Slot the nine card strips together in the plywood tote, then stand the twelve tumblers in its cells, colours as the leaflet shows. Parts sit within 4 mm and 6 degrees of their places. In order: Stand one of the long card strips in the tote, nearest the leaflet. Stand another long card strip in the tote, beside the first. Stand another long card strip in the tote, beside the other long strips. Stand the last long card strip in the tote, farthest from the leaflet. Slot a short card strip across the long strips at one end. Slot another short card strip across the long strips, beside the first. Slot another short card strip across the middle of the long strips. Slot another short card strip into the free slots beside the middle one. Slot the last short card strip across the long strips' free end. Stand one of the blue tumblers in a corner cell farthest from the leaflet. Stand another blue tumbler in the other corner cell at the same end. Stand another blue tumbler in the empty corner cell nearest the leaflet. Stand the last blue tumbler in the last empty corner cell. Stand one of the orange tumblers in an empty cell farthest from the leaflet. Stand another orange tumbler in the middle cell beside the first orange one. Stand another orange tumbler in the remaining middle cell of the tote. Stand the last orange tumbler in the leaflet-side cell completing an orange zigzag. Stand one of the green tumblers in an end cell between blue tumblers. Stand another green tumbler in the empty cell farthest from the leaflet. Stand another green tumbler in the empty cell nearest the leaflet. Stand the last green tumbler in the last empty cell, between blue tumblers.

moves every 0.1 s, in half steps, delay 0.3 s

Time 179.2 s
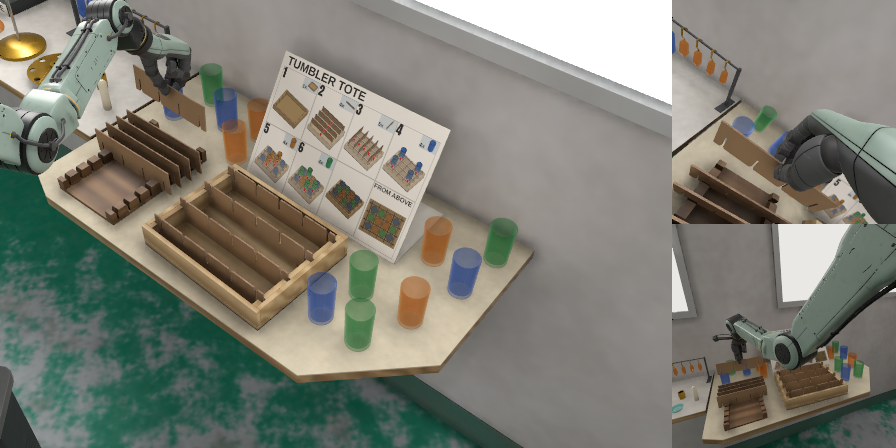C545 R416742595500600500567500574000t519548649i530566650m508565650r486552567e379693485

R558500419501536498500
R556502420499536498500
R556502420499536498500
R557500422499536498500
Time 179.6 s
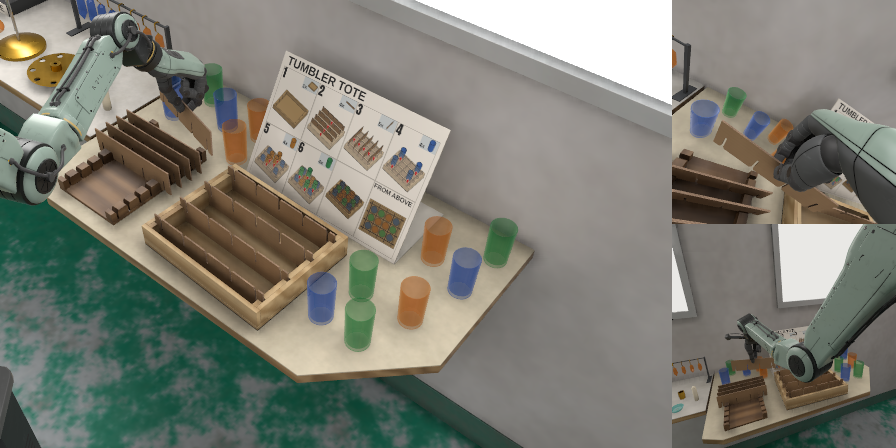C545 R428741578501600502584498555000t519548649i530566650m508565650r486552567e379700474

R558500419499536498500
R558500419499534498500
R556500420499534498500
R558500419499536498500
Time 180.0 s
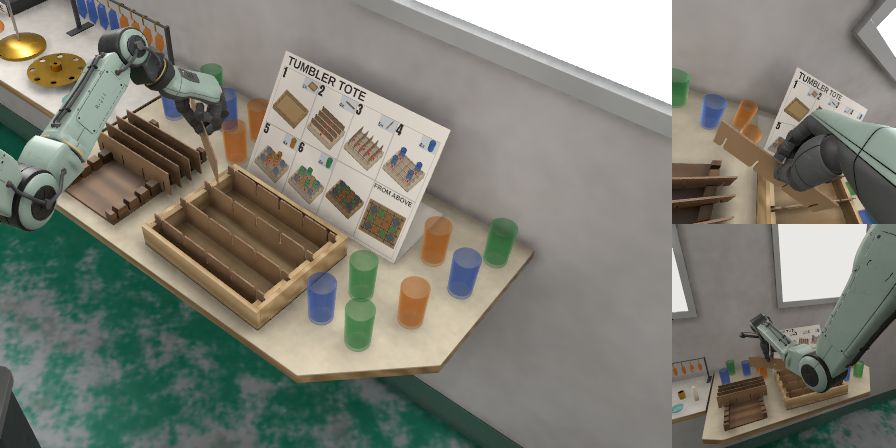C545 R441741560503600503595497530000t519548649i530566650m508565650r486552567e381704466

R559500421501536498500
R557500422501536498500
R558500419499536498500
R559500421500536500500
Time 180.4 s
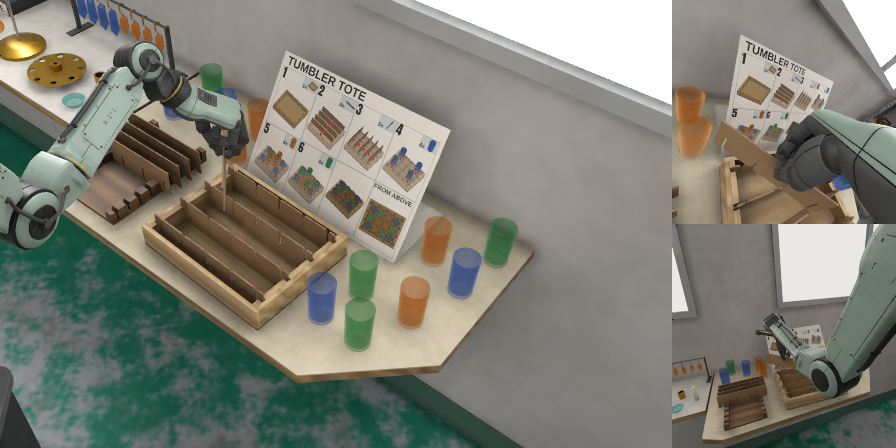C545 R453741542504600503600496503000t519548649i530566650m508565650r486552567e382706460

R556500420500536500500
R556500420499534498500
R557500422499534498500
R557500422499536498500
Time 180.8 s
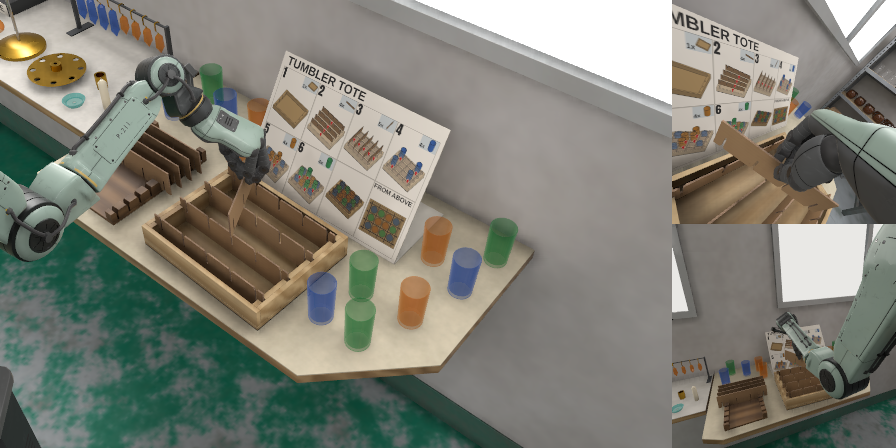C545 R466741524505600503597496476000t519548649i530566650m508565650r486552567e386707456

R557502422499536498500
R552512427499532498500
R543522440499526498500
R525528464499516498500
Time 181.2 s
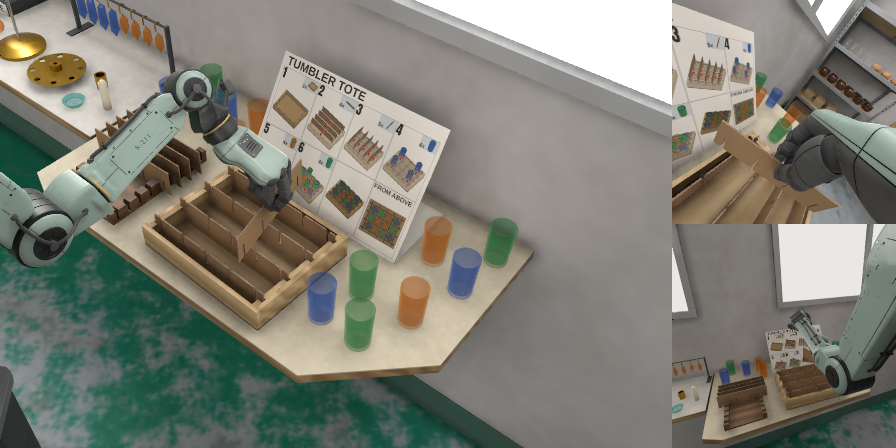C545 R477741508507600502589495454000t519548649i530566650m508565650r486552567e389706454

R509530487499506498500
R501520498
hold
R498500501
